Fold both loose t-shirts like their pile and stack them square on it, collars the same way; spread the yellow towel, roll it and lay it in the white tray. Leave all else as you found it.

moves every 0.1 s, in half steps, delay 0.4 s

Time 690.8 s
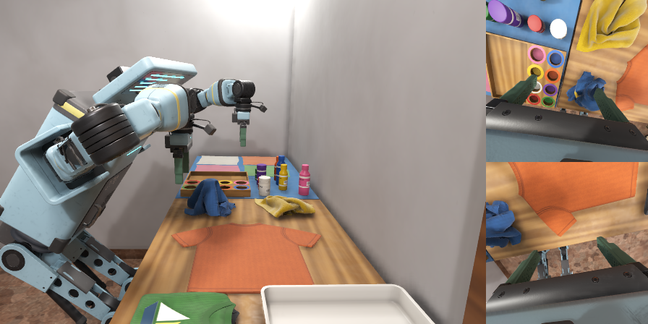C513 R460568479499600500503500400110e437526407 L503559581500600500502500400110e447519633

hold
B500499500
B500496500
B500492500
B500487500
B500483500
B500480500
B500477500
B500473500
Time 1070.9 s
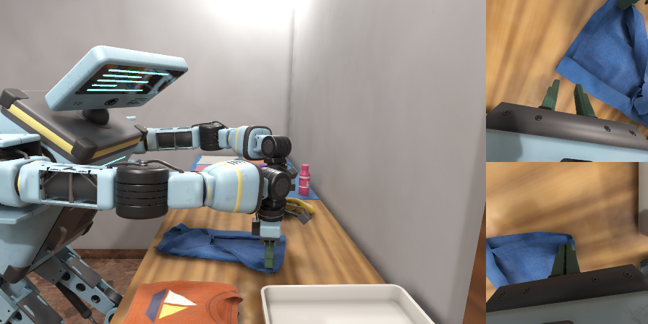C513 R520616440500600500492500400001e455552399 L528601487500599483402497481029e475548553

L500498512496528497500
L499498506498518498500
L500500502
hold
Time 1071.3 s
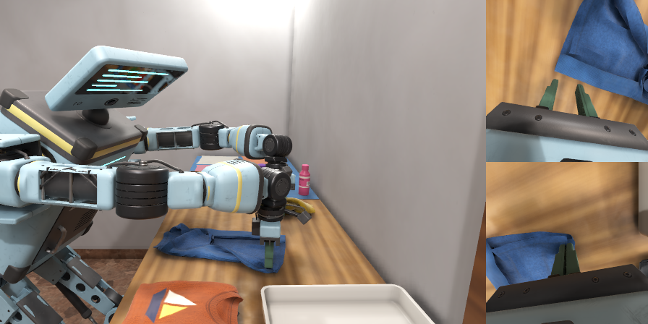C513 R520616440500600500492500400001e455552399 L528600490498598480400499503034e474548555

hold
R501492506498500500500
R502484510496502499500
R504480515494502497500
R504480515494502497500
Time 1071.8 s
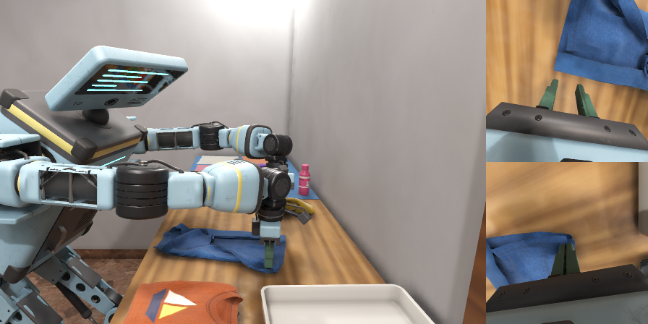C513 R520616440500600500492500400001e455552399 L528600491498598479401500513034e474548557

R504480517494502499500
R505482519496502499500
R505486521496502499500
R505488523494502497500
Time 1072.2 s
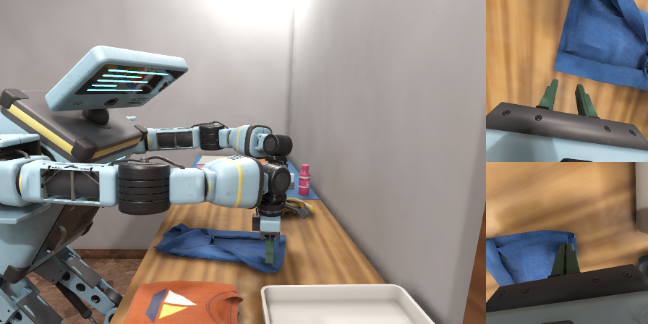C513 R521613442501600498491498400001e456550401 L528600491498598479401500513034e474548557

R505494523494502497500
R505498521494500497500
R505504519496500499500
R505508521496502499500
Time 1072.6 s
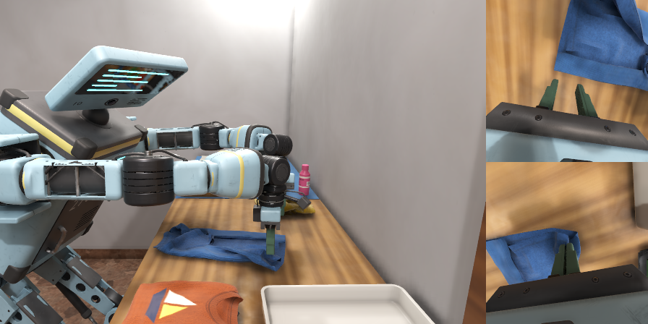C513 R522609446502600494489494401001e456548406 L528600491498598479401500513034e474548557

R505512519494502497500
R504512517494502497500
R504512515496502499500
R502512510496502499500
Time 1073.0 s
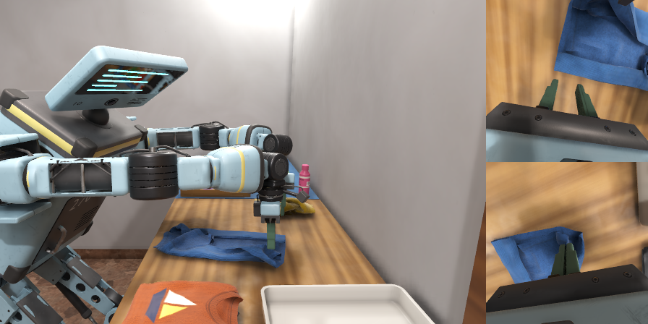C513 R523608451503599490488491401001e457547412 L528600491498598479401500513034e474548557

R501508506
hold
hold
hold
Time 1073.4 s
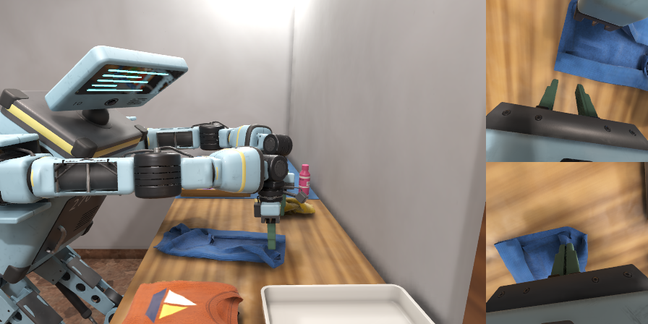C513 R523611455504599487486487402001e458549418 L528600491498598479401500513034e474548557

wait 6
R503502507498500498500
R506504511
R506504513498500498500
R504504513501500496500
R503504509501500496500
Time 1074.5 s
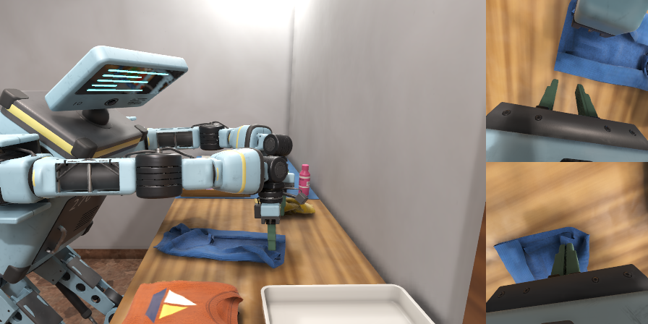C513 R524612455505599486486486402001e458549419 L528600491498598479401500513034e474548557

R504502503
R502500500498500498500
hold
R500500500
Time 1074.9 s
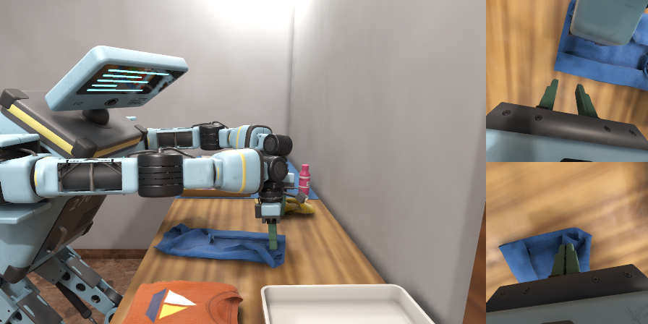C513 R525613458507599485486486402001e458550422 L528600491498598479401500513034e474548557

hold
hold
R499504504
R501508506500500500510
